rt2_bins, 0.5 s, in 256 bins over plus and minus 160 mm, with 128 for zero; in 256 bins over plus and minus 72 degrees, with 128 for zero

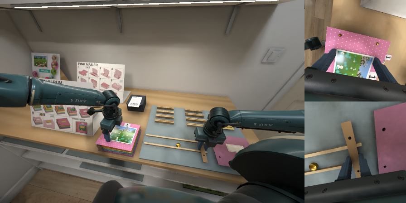R 274 -354 27, -1 0 -100, -48 -88 0, 19. L 488 49 70, 9 15 -98, 86 -51 0, 94. Base. Camera 111 -29 511, 75 -27 -61, -34 -94 0

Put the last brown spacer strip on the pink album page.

0 128 128 128 128 128 128 255 128 128 127 128 128 128 59 128 128 128
